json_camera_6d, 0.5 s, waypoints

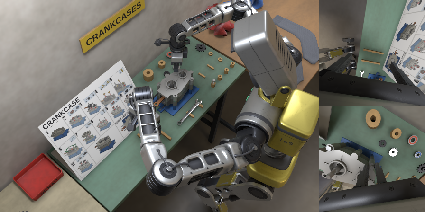R 76 -178 1511, 0 56 83, 4 -83 56, 20. L -53 83 1259, 0 56 83, -75 -54 37, 110. Base. Camera 1282, 0 -56 -83
{"right": {"position": [0.076, -0.178, 1.511], "rotation": [-0.999, -0.031, 0.024, 0.039, -0.826, 0.562], "gripper": 0.020}, "left": {"position": [-0.053, 0.083, 1.259], "rotation": [-0.656, 0.628, -0.419, -0.755, -0.543, 0.368], "gripper": 0.110}, "base": [0.000, 0.000, 0.000]}

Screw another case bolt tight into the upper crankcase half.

{"right": {"position": [0.076, -0.178, 1.511], "rotation": [-0.521, 0.708, -0.477, -0.854, -0.427, 0.297], "gripper": 0.020}, "left": {"position": [-0.053, 0.083, 1.259], "rotation": [-0.656, 0.628, -0.419, -0.755, -0.543, 0.368], "gripper": 0.110}, "base": [0.000, 0.000, 0.000]}
